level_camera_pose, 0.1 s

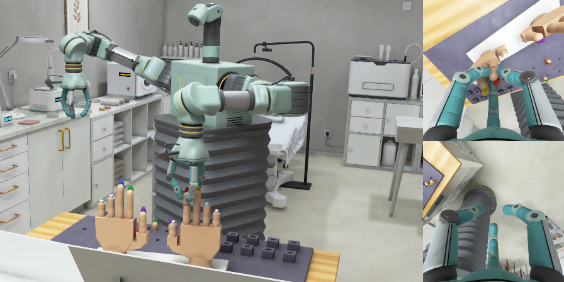R -481 347 1945, 0 100 0, -1 0 100, 39, tips 0 -28 146, 24 14 146, -24 14 147. L -45 430 1307, -3 100 -3, -98 -2 20, 13, tips 0 15 146, 12 -7 146, -13 -7 146. Base. Camera 653, 1 22 98, 100 -4 0
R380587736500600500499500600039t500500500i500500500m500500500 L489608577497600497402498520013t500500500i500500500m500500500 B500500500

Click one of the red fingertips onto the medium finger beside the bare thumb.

Rt500501500 L489610577497600497402498520000t500483491i480515486m520511488
